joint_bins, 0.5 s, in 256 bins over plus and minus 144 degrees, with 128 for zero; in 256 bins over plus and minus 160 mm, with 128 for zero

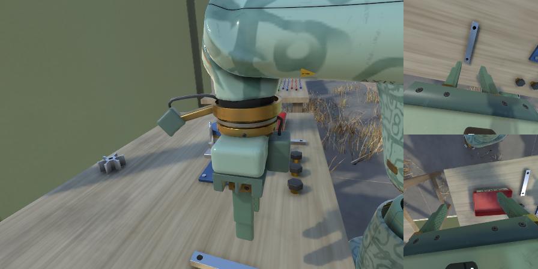R joints 146 58 -93 123 -103 130 -159, 399 -243 214, 0 0 -100, 0 100 0, 110. L joints 136 68 -111 86 -120 118 -28, 542 468 108, 1 0 -100, -9 -100 0, 39. Torso joints 166. Base. Camera 517 686 309, 30 -88 -36, -95 -28 -11

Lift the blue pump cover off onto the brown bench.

128 128 128 128 128 128 128 255 130 116 133 127 130 135 136 111 128 128 128 128
